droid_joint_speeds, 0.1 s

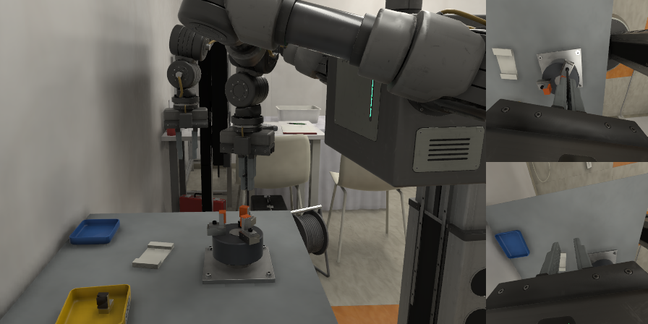R joints 118 43 -121 120 -71 12 -105, 460 -311 202, 0 0 -100, -100 3 0, 26. L joints 108 -17 -100 108 -70 12 100, 331 -97 179, 0 -1 -100, -90 43 0, 4. Torso joints 724. Base. Camera 460 784 457, -13 -96 -25, -99 13 0

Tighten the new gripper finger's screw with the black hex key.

[-0.02, 0.00, -0.01, -0.01, 0.01, -0.01, -0.01, 0.76, -0.10, 0.00, 0.10, 0.01, -0.16, -0.08, 2.25, 1.00, 0.005, 0.000, 0.000, 0.00]
